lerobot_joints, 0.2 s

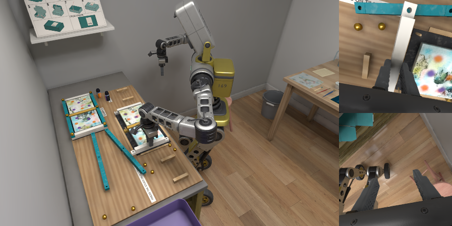R joints 74 79 -71 128 -91 94 39, 329 -309 133, 0 0 -100, 17 -99 0, 66. L joints 68 97 -73 127 -91 84 65, 294 390 112, 0 -1 -100, 57 -82 1, 19. Torso joints 403. Base. Camera 100 1150 944, 9 -77 -63, -99 -11 -1
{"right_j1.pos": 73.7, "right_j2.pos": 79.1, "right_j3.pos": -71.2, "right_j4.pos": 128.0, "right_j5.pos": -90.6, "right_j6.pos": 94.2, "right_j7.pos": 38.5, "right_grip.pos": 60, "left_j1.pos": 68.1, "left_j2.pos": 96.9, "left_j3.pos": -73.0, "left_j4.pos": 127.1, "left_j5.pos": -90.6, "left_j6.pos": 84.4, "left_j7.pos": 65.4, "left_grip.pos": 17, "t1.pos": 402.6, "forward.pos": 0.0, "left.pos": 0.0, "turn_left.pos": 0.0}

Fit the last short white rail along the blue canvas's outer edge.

{"right_j1.pos": 73.7, "right_j2.pos": 79.1, "right_j3.pos": -71.2, "right_j4.pos": 127.9, "right_j5.pos": -90.6, "right_j6.pos": 94.2, "right_j7.pos": 38.5, "right_grip.pos": 60, "left_j1.pos": 67.7, "left_j2.pos": 95.5, "left_j3.pos": -72.9, "left_j4.pos": 129.0, "left_j5.pos": -91.4, "left_j6.pos": 84.3, "left_j7.pos": 68.5, "left_grip.pos": 0, "t1.pos": 402.6, "forward.pos": -0.2, "left.pos": 0.1, "turn_left.pos": 0.0}
